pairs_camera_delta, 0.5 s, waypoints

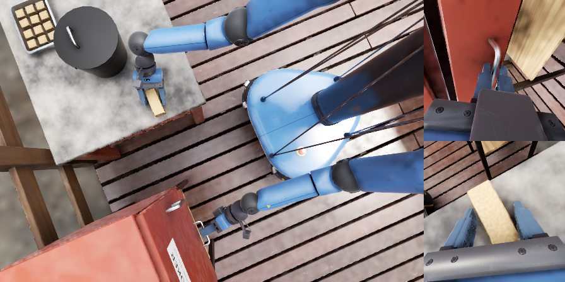R -215 -150 1011, 4 70 71, -100 6 0, 62. L -24 339 1021, -71 56 42, 43 -12 89, 13. Camera 1030, 0 -7 -100

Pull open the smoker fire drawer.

R: position x=+0 y=+3 z=+2 rotation rx=+0.1 ry=-0.1 rz=+0.6 grip=-53 | L: position x=-2 y=+1 z=+1 rotation rx=-0.1 ry=+0.1 rz=-0.1 grip=-13
